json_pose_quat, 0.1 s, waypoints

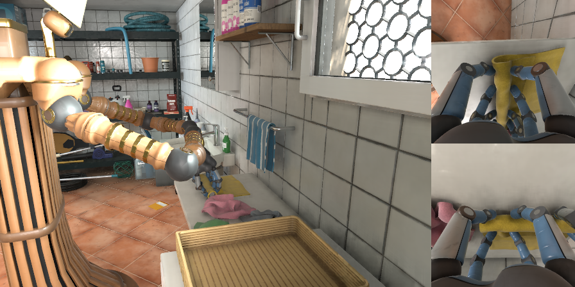R 652 -72 28, 25 -2 -97, 73 66 18, 51, tips 0 -34 179, 36 0 179, 0 37 180, -36 0 179. L 667 79 27, 24 -2 -97, 74 66 17, 52, tips 0 35 179, 36 0 179, 0 -37 180, -36 0 180. Base. Camera 264 -1393 611, 29 92 -25, 95 -31 -1
{"right": {"position": [0.652, -0.072, 0.028], "rotation": [0.117, 0.413, 0.902, 0.044], "gripper": 0.051, "thumb": [0.000, -0.034, 0.179], "index": [0.036, 0.000, 0.179], "middle": [0.000, 0.037, 0.180], "ring": [-0.036, 0.000, 0.179]}, "left": {"position": [0.667, 0.079, 0.027], "rotation": [0.115, 0.413, 0.903, 0.042], "gripper": 0.052, "thumb": [0.000, 0.035, 0.179], "index": [0.036, 0.000, 0.179], "middle": [0.000, -0.037, 0.180], "ring": [-0.036, 0.000, 0.180]}, "base": [0.000, 0.000, 0.000]}

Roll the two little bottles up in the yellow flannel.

{"right": {"position": [0.651, -0.072, 0.028], "rotation": [0.114, 0.413, 0.903, 0.043], "gripper": 0.033, "thumb": [0.000, -0.027, 0.179], "index": [0.027, 0.000, 0.178], "middle": [0.000, 0.028, 0.179], "ring": [-0.028, 0.000, 0.178]}, "left": {"position": [0.667, 0.080, 0.027], "rotation": [0.111, 0.413, 0.903, 0.042], "gripper": 0.032, "thumb": [0.000, 0.026, 0.179], "index": [0.026, 0.000, 0.178], "middle": [0.000, -0.027, 0.179], "ring": [-0.026, 0.000, 0.179]}}
